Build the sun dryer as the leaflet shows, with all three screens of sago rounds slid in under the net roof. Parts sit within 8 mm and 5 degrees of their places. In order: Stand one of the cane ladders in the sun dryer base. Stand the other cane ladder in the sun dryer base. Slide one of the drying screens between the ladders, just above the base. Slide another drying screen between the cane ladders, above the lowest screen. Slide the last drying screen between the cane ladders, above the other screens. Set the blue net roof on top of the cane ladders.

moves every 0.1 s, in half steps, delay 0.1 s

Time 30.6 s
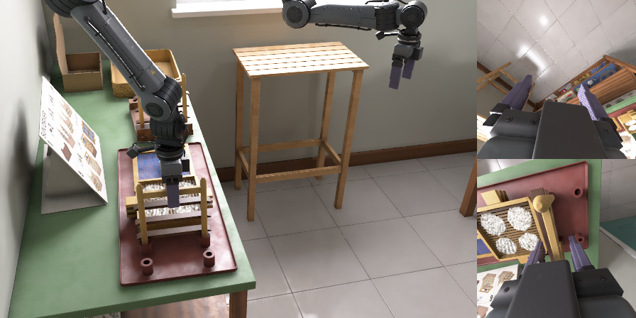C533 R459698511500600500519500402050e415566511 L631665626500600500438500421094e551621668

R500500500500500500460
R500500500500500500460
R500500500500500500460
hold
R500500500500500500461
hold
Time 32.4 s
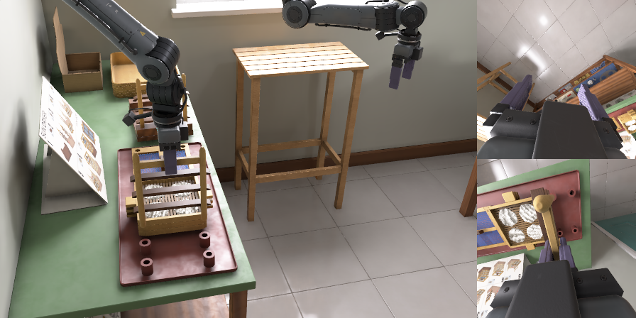C533 R459673511500600500519500402016e402554514 L631665626500600500438500421094e551621668

hold
hold
hold
B501501497
B502504491
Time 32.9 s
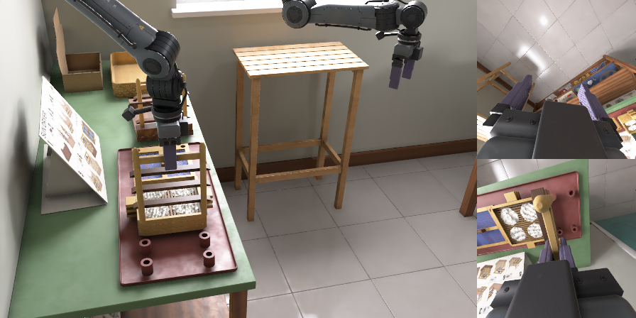C533 R459672511500600500519500402016e402554514 L631665626500600500438500421094e551621668

B503507485
B505510479
B507513473
B509516468
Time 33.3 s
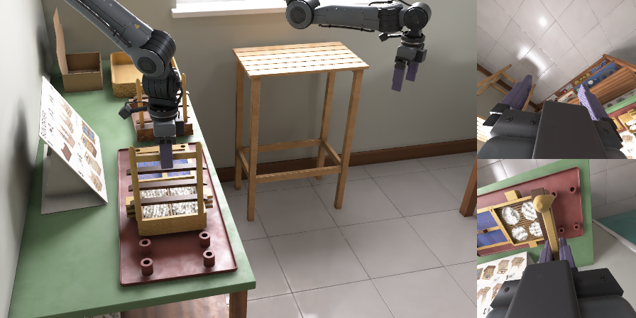C533 R455672513500600500514500401016e398554521 L633665619500600500434500425094e557621665

B510518462
B511520457
B512523451
B514525446
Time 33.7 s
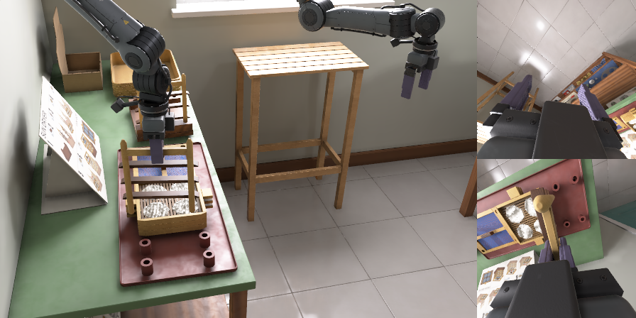C533 R448672520500600500501500400016e392554536 L638665603500600500425500433094e569621657

B515527442
B517529438
B518531434
B519532430
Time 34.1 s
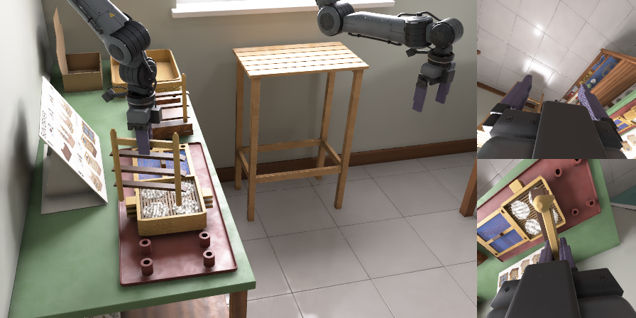C533 R439672531500600500483500401016e387554558 L641665578500600500414500448094e583621643

B519533427
B520535425
B521536422
B522536421
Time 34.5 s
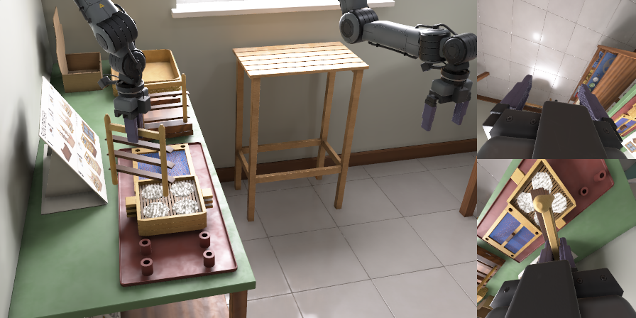C533 R431672547500600500461500408016e386554586 L638665546500600500405500469094e597621623

B523537419
B523538418
B522538417
B522538417
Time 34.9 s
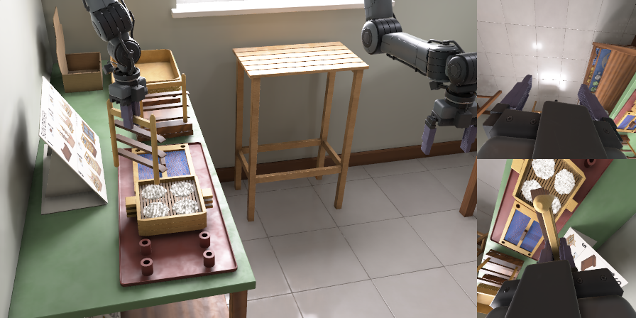C533 R426672566500600500439500421016e393554615 L626665513500600500400500494094e606621598

B523538417
B523537419
B522537420
B521536421
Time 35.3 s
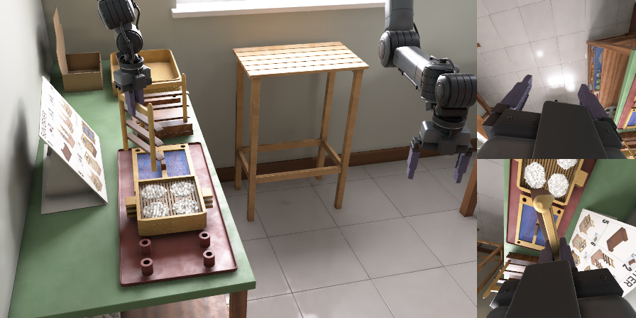C533 R427672586500600500421500439016e406554642 L607665484500600500402500520094e609621571

B520535423
B520534427
B519533429
B518531432
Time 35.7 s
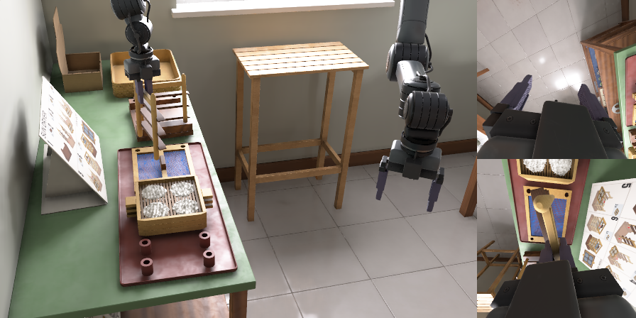C533 R432672604500600500409500459016e425554663 L583665463500600500409500542094e605621547

B517529436
B516528440
B515526445
B513524450
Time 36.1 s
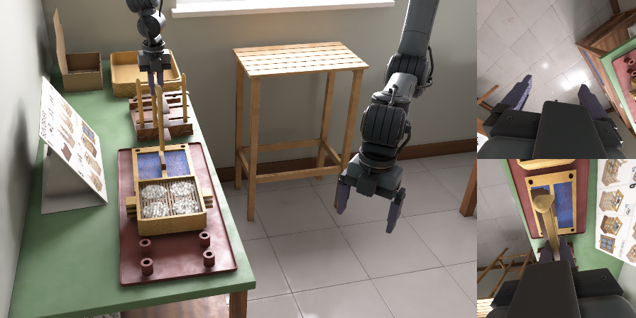C533 R438672616500600500403500476016e438554673 L562665451500600500418500558094e600621532

B512521454
B510519459
B509516465
B507514471
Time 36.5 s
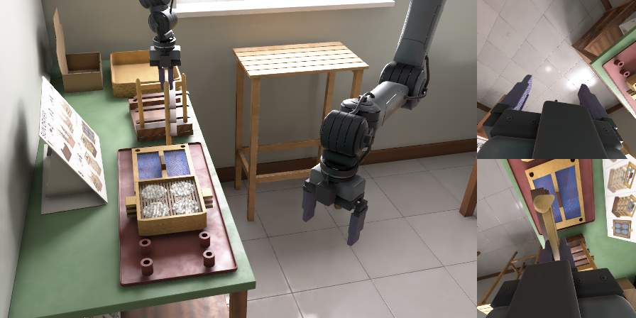C533 R445672626500600500400500492016e456554683 L542665443500600500428500570094e591621516

B506511477
B504508483
B503505489
B501503494
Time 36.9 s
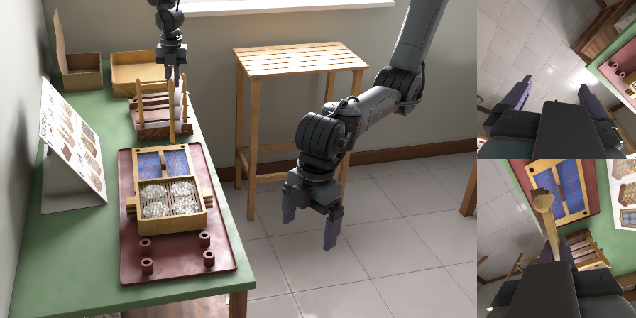C533 R449672630500600500400500498016e462554685 L533665441500600500433500574094e588621512

hold
hold
hold
hold
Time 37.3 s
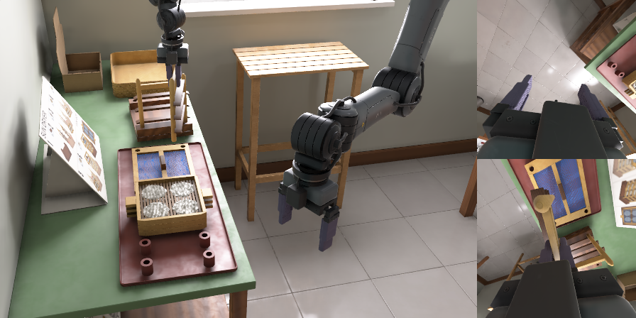C533 R449672631500600500400500499016e463554686 L532665441500600500434500575094e588621511

hold
R508500504500502500500
R520500508500504500500
R538502517500508500500
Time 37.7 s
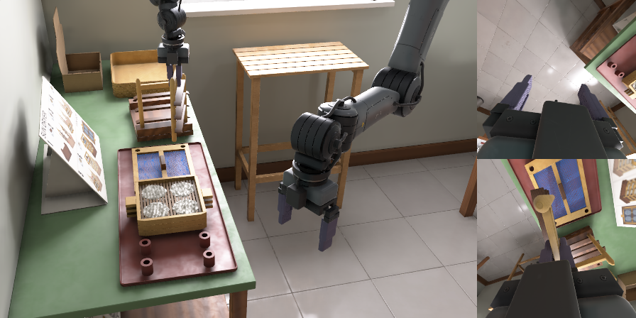C533 R451672631500600500400500500016e464554687 L532665441500600500434500575094e588621511

R555502528500512500500
R570504539500516500500
R578504551499518498500
R579504563499520498500
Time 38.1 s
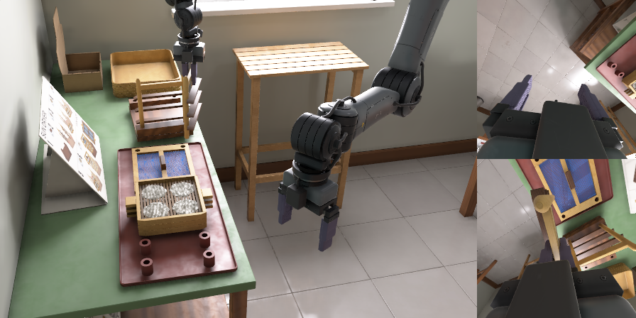C533 R466673640500600500401500512016e470551694 L532665441500600500434500575094e588621511

R574504570500524500500
R565504579500524500500
R556504586499524498500e552460542
R544504593499526498500
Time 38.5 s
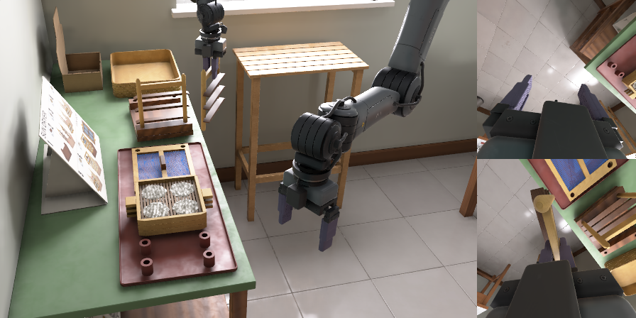C533 R481674657500600499405500530016e480543703 L532665441500600500434500575094e588621511

R532502597500526500500
R518502601500526500500
R505504603500528500500
R492504602500528500500e535476515
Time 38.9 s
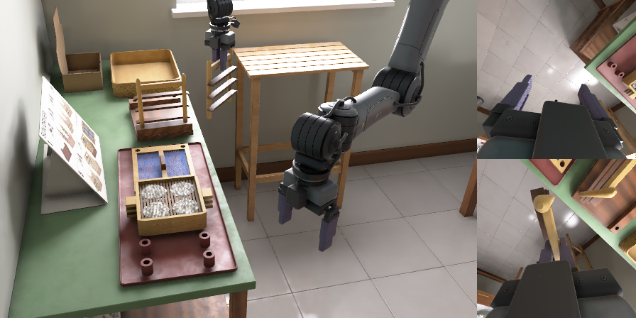C533 R485675680500600499413500550016e489534708 L532665441500600500434500575094e588621511

R481504600500526500500
R466504596500526500500
R456504592502528499500
R445504586502528499500
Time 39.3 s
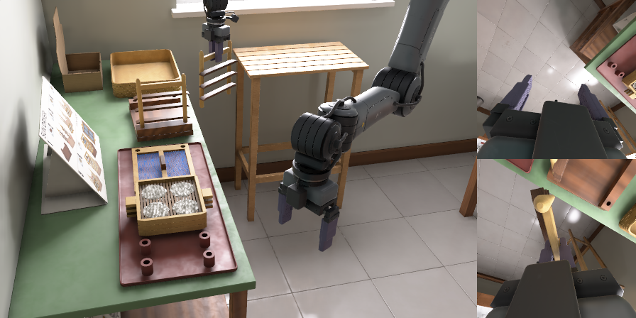C533 R480676699500600499424501565016e493532710 L532665441500600500434500575094e588621511

R435506578500526500500
R425508568500526500500e485524496
R417508559500526500500e477530491
R408510546500526500500
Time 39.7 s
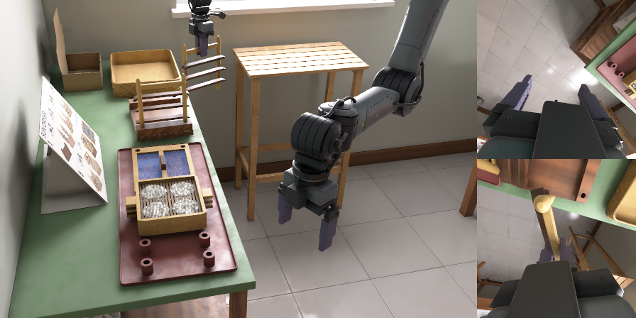C533 R462678717500600498441502581016e489538708 L532665441500600500434500575094e588621511

R404510536502524499500e449536472
R399510522502524499500e442538464
R400512512500524500500e444544460
R401514500501522502500
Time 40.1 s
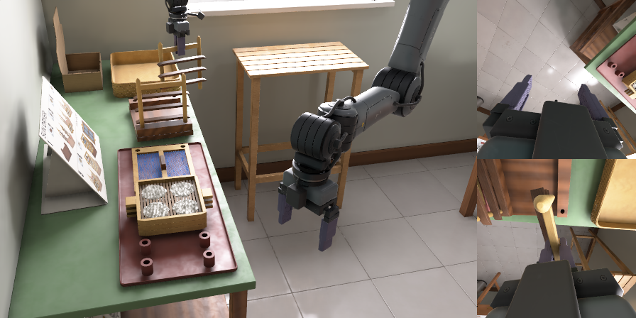C533 R440680722501600498457502590016e477547700 L532665441500600500434500575094e588621511

R404514490501520502500
R416512487501516502500
R435510486500512500500
R456506489500510500500
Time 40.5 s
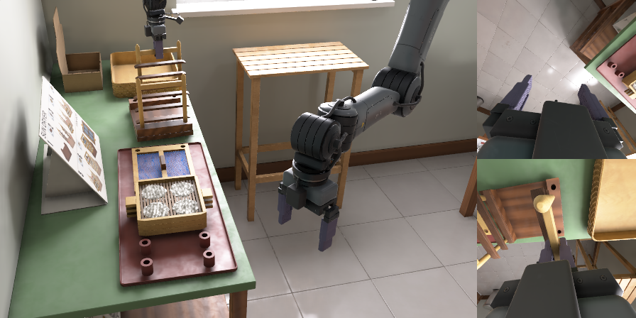C533 R423683720500600498469502595016e470555693 L532665441500600500434500575094e588621511

R473502492
R487500499
hold
hold
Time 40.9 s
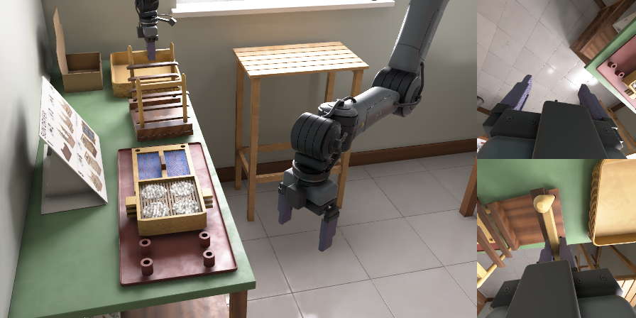C533 R418684719500600498472502596016e467560689 L532665441500600500434500575094e588621511

R501500504500502500500
R499502506
R499504503
R498506501
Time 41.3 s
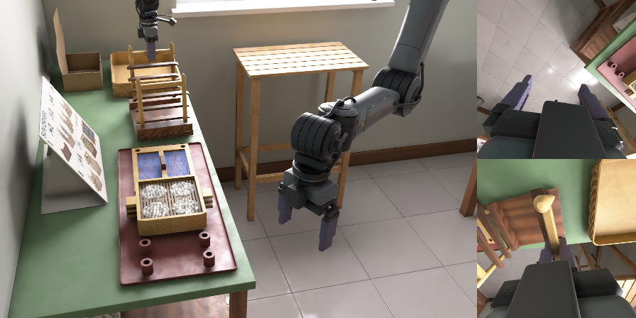C533 R418684719500600498472502596016e467560689 L532665441500600500434500575094e588621511

R500510500
R502512499
R500512500
R499508503
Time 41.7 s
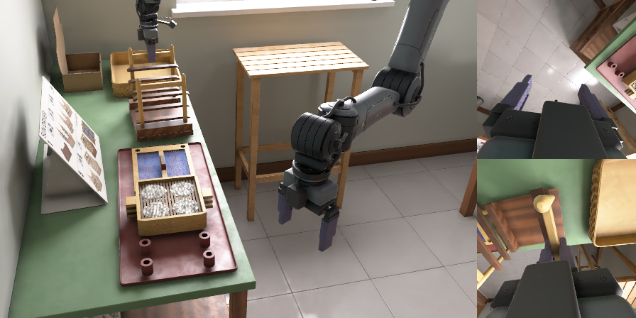C533 R418687719500600498472502596016e466563688 L532665441500600500434500575094e588621511

R500504500
R500500500502500499500
hold
hold
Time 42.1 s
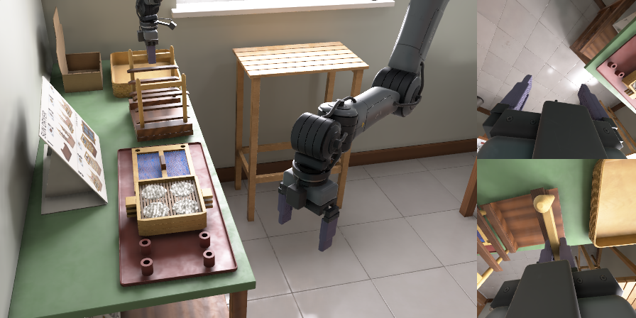C533 R418687719500600499472502596016e466564687 L532665441500600500434500575094e588621511

R498512501
R498524501
R500528500503500501500
R500524500501500502529
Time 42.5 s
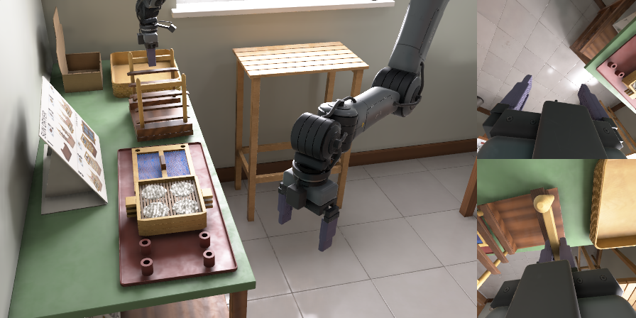C533 R417692719500600499472501596016e466569685 L532665441500600500434500575094e588621511

R500514500
hold
hold
R500500500
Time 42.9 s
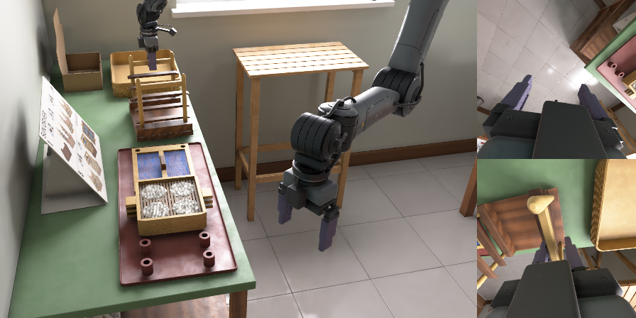C533 R417694719500600499472501596040e466571684 L532665441500600500434500575094e588621511

hold
hold
hold
R500488500
R500472500
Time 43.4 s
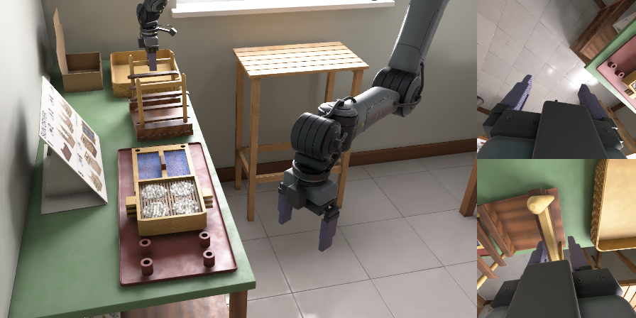C533 R418693719500600499472501596045e466570685 L532665441500600500434500575094e588621511

R497448502
R499430498502500499521
R505426487
R514434467500500500500
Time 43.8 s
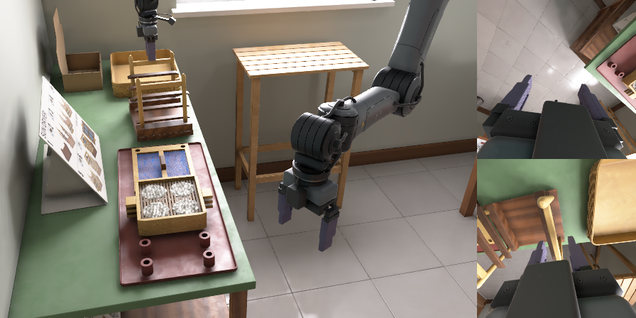C533 R418679718500600500472500596045e468555692 L532665441500600500434500575094e588621511

R525456437
R533476413500502500500
R536488400
R536492403499502498500
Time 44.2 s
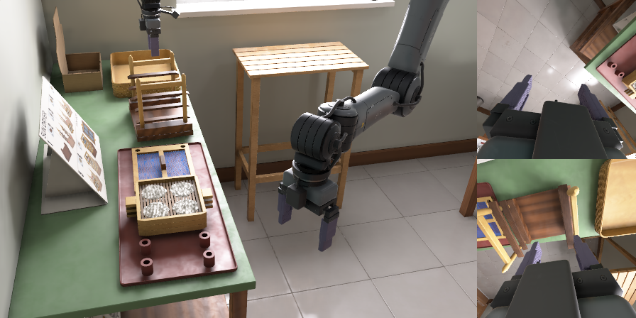C533 R423672703499600500473500596066e475547699 L532665441500600500434500575094e588621511

R536496403
R535500402499502498500
R535504402
R535504402500502500500
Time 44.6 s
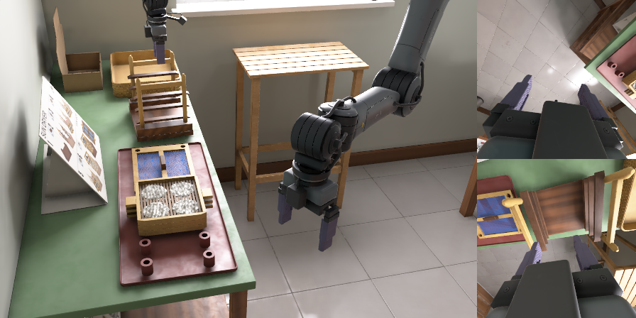C533 R431671682500600500474500597066e477545701 L532665441500600500434500575094e588621511

R538506402
R536508403500502500500
R536510403499502498500
R536512403499502498500
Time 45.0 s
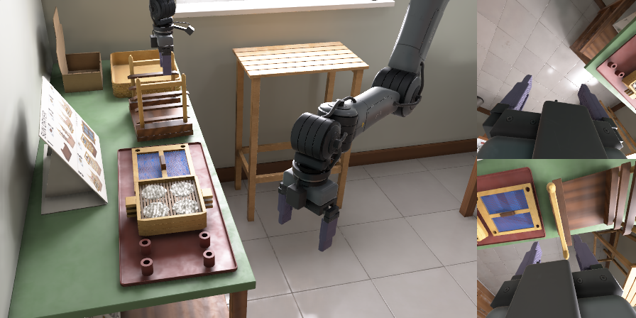C533 R441673657500600500476500597066e472548696 L532665441500600500434500575094e588621511

R536514403
R536516403
R536516403500502500500
R536518403e457530440
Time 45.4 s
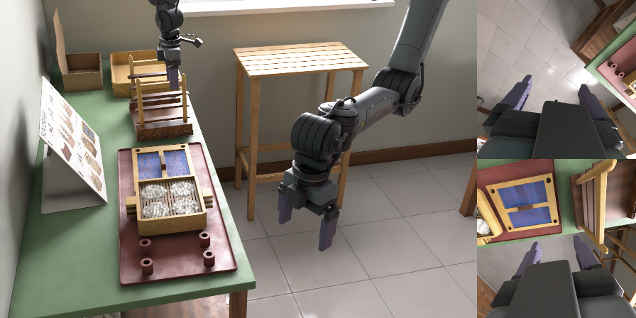C533 R449677635500600500477500597066e464555687 L532665441500600500434500575094e588621511

R535520406e456528431
R533520405
R535524406500502500500
R535528406
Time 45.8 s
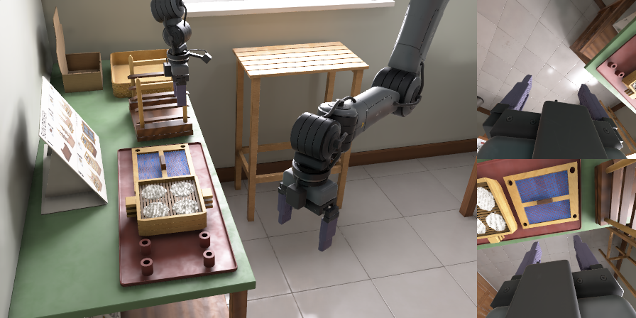C533 R457681614500600500478500598066e455563670 L532665441500600500434500575094e588621511

R535530406
R535530406
R534532407500502500500e488540407
R533534410e494538405
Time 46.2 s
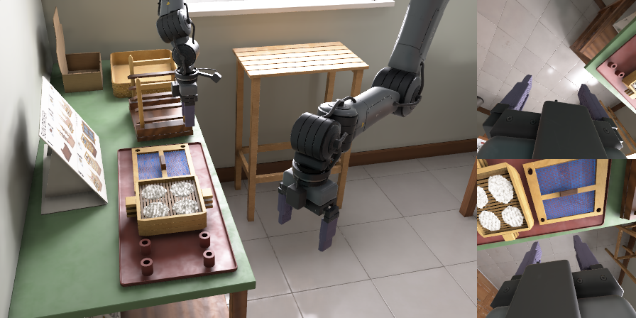C533 R464688596500600500479500598066e452570656 L532665441500600500434500575094e588621511

R532538408
R534542412
R533544413e528560423
R530546412e541572439
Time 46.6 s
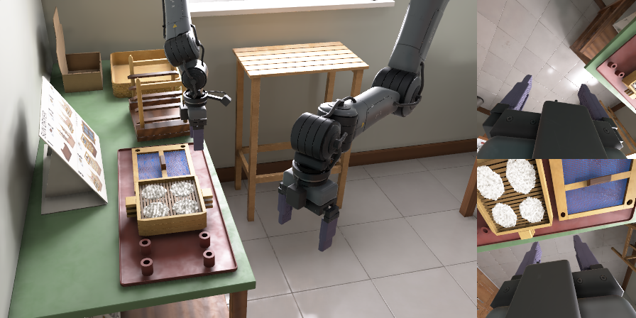C533 R472698573500600500479500598066e454584631 L532665441500600500434500575094e588621511

R532552415e553578442
R531554421e558572444
R524556435
R518558452
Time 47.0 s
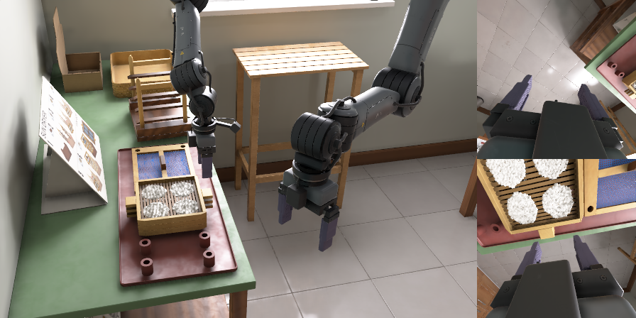C533 R478708557500600501479500598066e464597620 L532665441500600500434500575094e588621511

R509546474
R503532493
R497516499498502501500
hold
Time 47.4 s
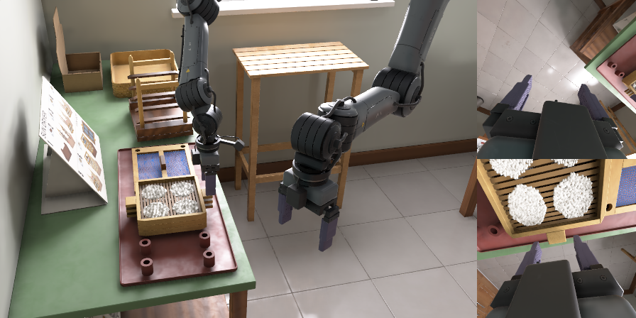C533 R479718553500600500480500598066e471603612 L532665441500600500434500575094e588621511

hold
hold
R500506500
R500516500
R500526500501502497500
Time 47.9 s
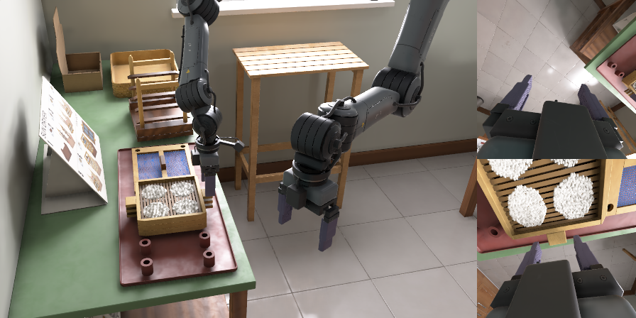C533 R479719552499600500480500598066e472603611 L532665441500600500434500575094e588621511

R497530499
R496526498
R497518499
hold
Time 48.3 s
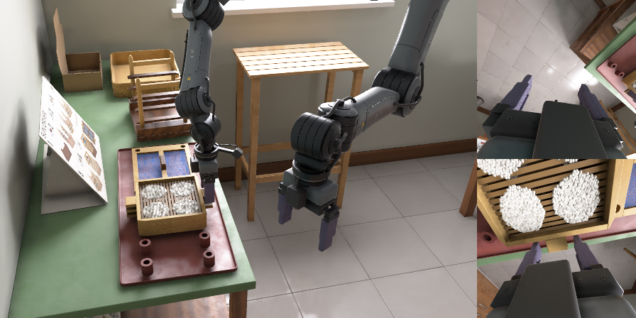C533 R479724552501600500481500598066e475605609 L532665441500600500434500575094e588621511

R498502501
R500502500500500500460
R500500500500500500460
R500500500500500500460
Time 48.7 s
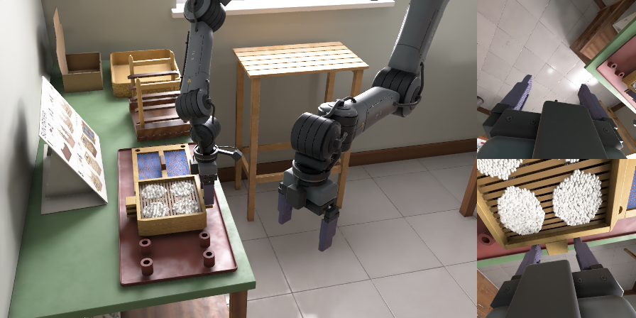C533 R479725552501600500481500598066e476606608 L532665441500600500434500575094e588621511

hold
R500500500500500500460
R500500500500500500460
R500498500
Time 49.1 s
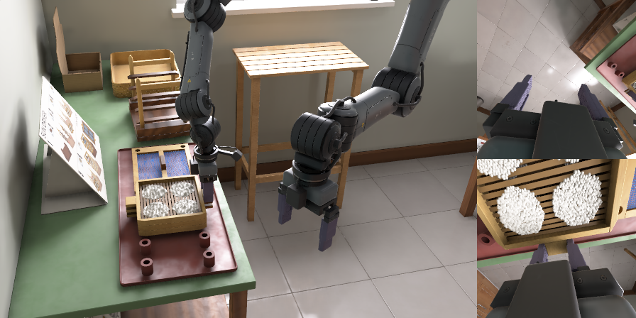C533 R479725552501600500481500598039e476606608 L532665441500600500434500575094e588621511

R500488500
R500476500
R499458498
R499446498e469476519
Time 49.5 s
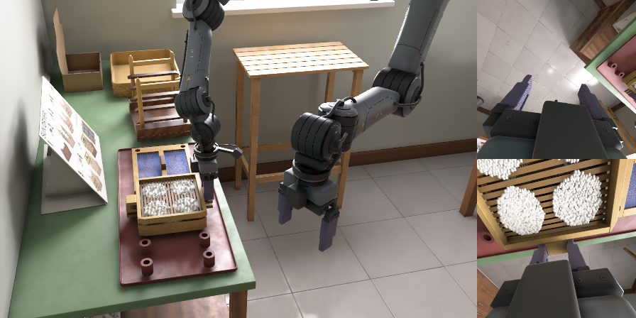C533 R479722553501600500481500598039e473604611 L532665441500600500434500575094e588621511

R497454499
R498470501
R500486500
R499494498
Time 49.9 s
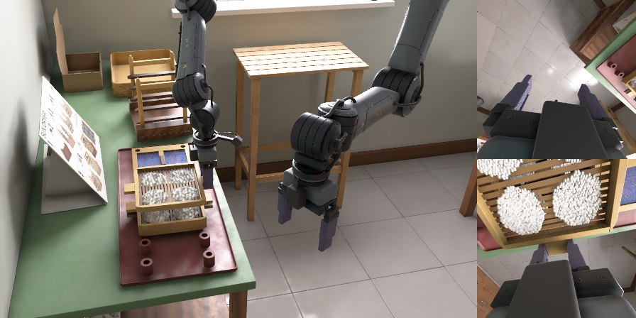C533 R479713553501600500481500598039e469601613 L532665441500600500434500575094e588621511

R499498498499500503500
hold
hold
R498500511
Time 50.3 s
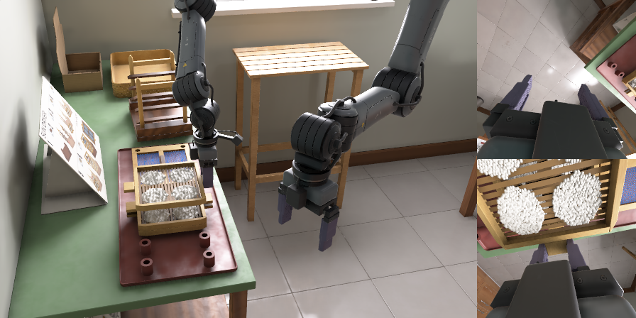C533 R479713552501600500481500598039e469601613 L532665441500600500434500575094e588621511

R495500525
R493500546
R490500564
R495502585e477488573
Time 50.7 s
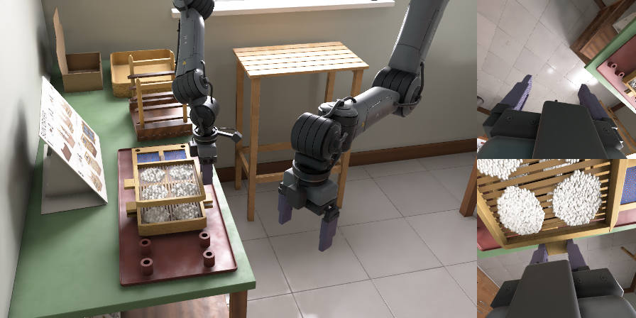C533 R478713560500600500481500598039e466600622 L532665441500600500434500575094e588621511

R503504601500498500500e480484584
R516504605e486484589
R526504606e493484587
R538504602499498503500e497484582
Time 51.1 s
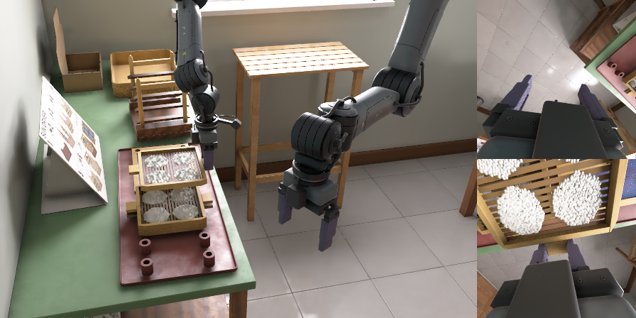C533 R480714582501600500480500598039e463597642 L532665441500600500434500575094e588620511

R545502598
R551502596500498500500
R554502594500498500500
R557502592e510484558
